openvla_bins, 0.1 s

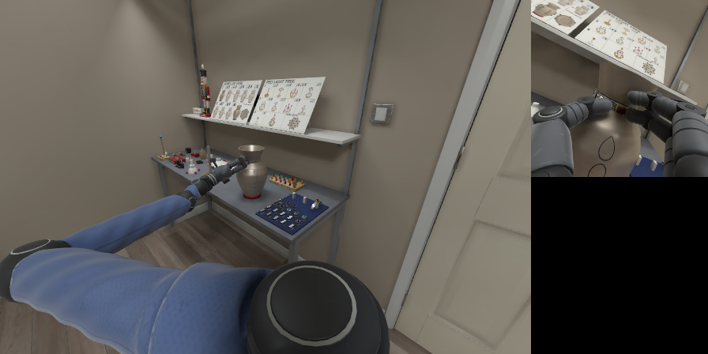R -112 -87 1025, 67 -51 53, 59 -7 -81, 21, tips 0 -22 159, 15 20 160, -15 21 160. Base. Head -72 22. Camera 1284, 0 -92 -38

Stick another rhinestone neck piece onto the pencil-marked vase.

129 128 127 127 123 127 35 128 128 128 128 128 128 128 128 128 128 128 128 128 128
